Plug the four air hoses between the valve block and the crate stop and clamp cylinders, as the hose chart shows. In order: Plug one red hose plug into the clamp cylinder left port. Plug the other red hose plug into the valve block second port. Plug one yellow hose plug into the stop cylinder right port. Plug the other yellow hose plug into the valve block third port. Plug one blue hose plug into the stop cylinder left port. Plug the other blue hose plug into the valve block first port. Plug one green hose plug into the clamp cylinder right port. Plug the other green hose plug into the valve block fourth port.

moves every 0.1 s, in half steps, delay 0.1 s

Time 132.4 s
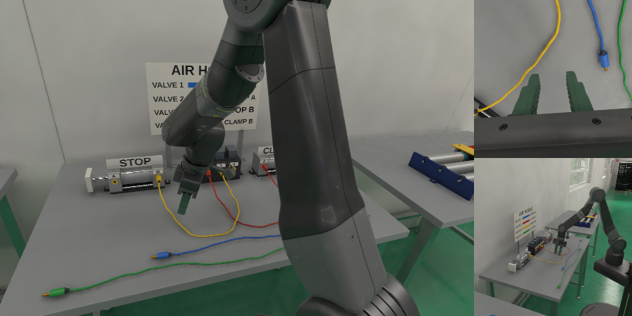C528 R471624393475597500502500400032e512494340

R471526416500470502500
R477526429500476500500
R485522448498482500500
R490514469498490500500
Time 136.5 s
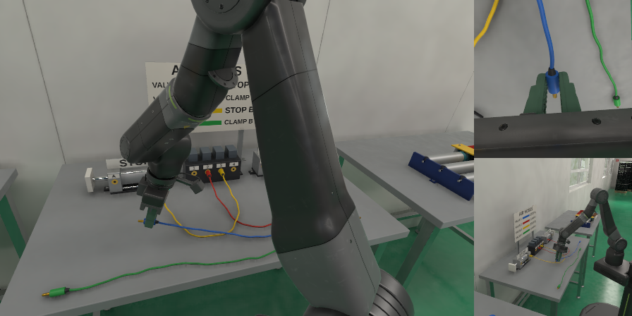C528 R453624381475597501496500400014e504495333

R458498540500534502500
R458498540500536500500
R458500540502536500500
R458500538502534502500
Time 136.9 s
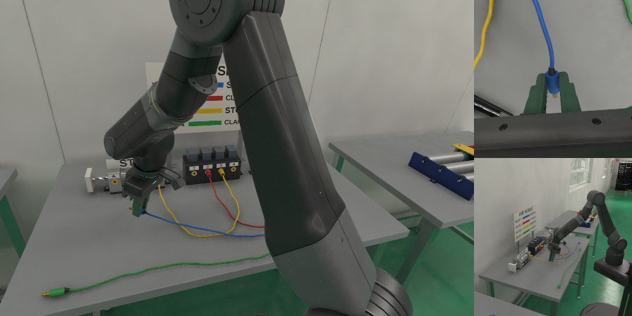C528 R443624390476597507469500405014e499499336

R458498538500534502500
R460498540500536500500
R458498540500536500500
R458498538500536502500
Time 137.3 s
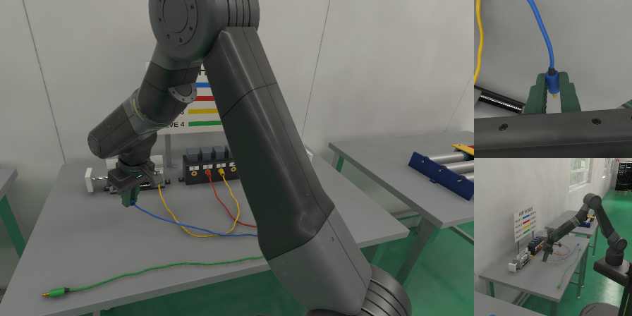C528 R434624399479597514445500417014e492504339

R460498538500534502500
R460498538502534500500
R458498538502534500500
R458500538500534500500
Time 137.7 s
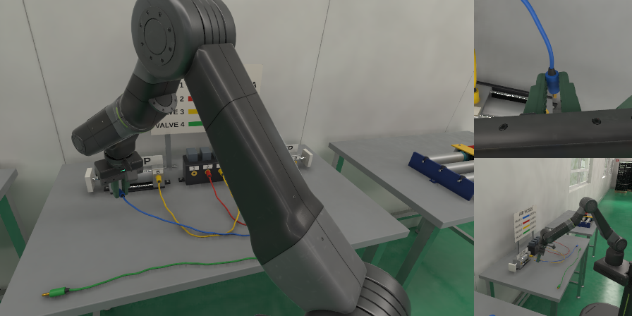C528 R424624408483597519424500434014e485510342

R462500539500536502500
R466508538500534502500
R470520536500528500500
R478536536500524500500
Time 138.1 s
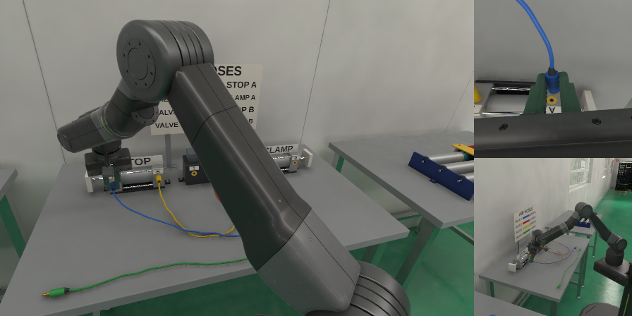C528 R417625415488597523411500454014e478519346

R488544533502520502500
R493534528502512502500
R493518519
R498506511
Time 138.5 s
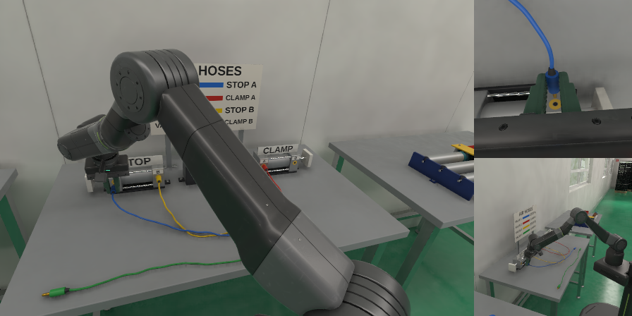C528 R413634424492597525405500468014e473529351

R500500502500500500500
R502498498
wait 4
R502496498
hold
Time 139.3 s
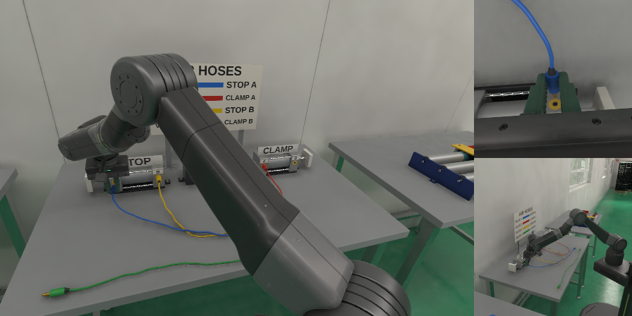C528 R412635424492597524405500468014e472531352

hold
hold
R499500506
R498500513
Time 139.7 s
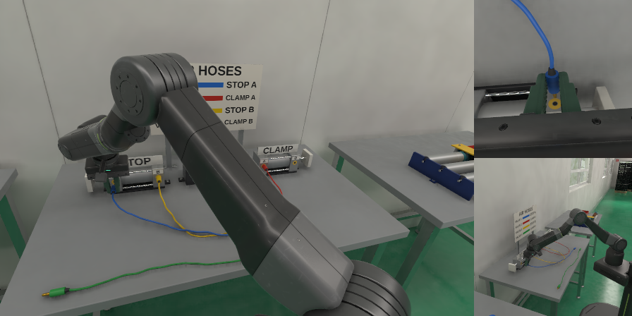C528 R412634425492597524405500468014e472530352

R499498514
R498496513
R498498511
R498498511
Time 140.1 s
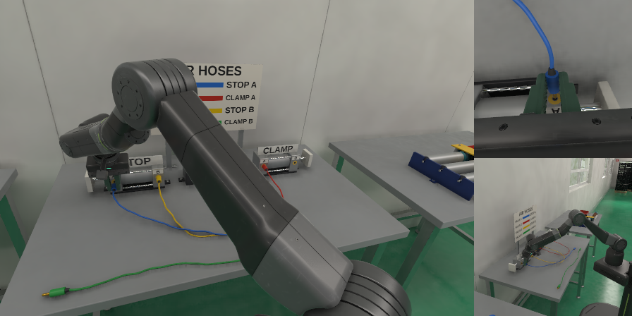C528 R411635428492597524405500468014e472533354

R497498515
R495498519
R492498524
R492498524
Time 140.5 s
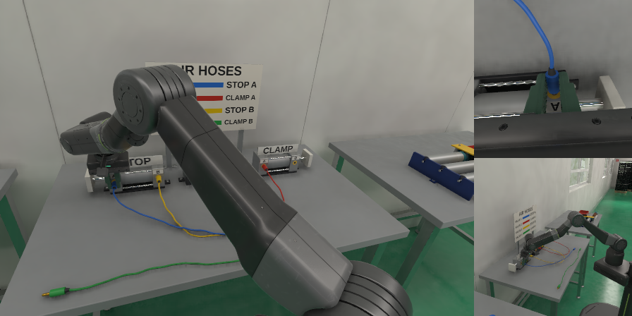C528 R410635431492597524405500468014e471536356

R493498519
hold
R499498504
R502498498
